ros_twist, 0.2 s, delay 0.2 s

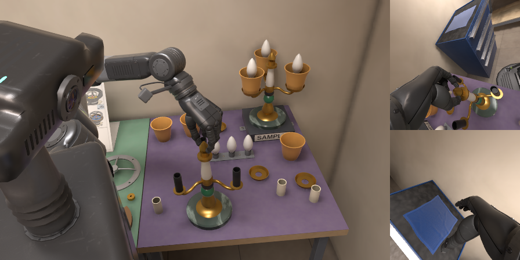R 338 -518 510, 0 0 -100, 100 0 0, 96, tips 15 -12 123, 21 106 124, 4 106 125, -13 107 122, -28 104 102. L 298 272 268, 0 0 -100, -50 87 0, 10, tips 12 -29 124, 20 -64 125, 6 -45 70, -10 -42 61, -21 -40 55. Base. Camera 91 -308 811, 24 74 -62, 93 -37 -8

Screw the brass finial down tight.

right_twist: {linear: {x: -0.002, y: 0.000, z: 0.001}, angular: {x: 0.00, y: 0.00, z: 0.00}}
right_gripper: {position: 0.096}
right_thumb: {thumb_x: 0.000, thumb_y: 0.000, thumb_z: 0.000}
right_index: {index_x: 0.000, index_y: 0.000, index_z: 0.000}
right_middle: {middle_x: 0.000, middle_y: 0.000, middle_z: 0.000}
right_ring: {ring_x: 0.000, ring_y: 0.000, ring_z: 0.000}
right_little: {little_x: 0.000, little_y: 0.000, little_z: 0.000}
left_twist: {linear: {x: -0.002, y: 0.000, z: 0.001}, angular: {x: 0.00, y: 0.00, z: 0.00}}
left_gripper: {position: 0.000}
left_thumb: {thumb_x: -0.002, thumb_y: -0.005, thumb_z: 0.000}
left_index: {index_x: 0.005, index_y: 0.006, index_z: 0.000}
left_middle: {middle_x: 0.000, middle_y: 0.000, middle_z: 0.000}
left_ring: {ring_x: 0.000, ring_y: 0.000, ring_z: 0.000}
left_little: {little_x: 0.000, little_y: 0.000, little_z: 0.000}
cmd_vel: {linear: {x: 0.000, y: 0.000}, angular: {z: 0.00}}
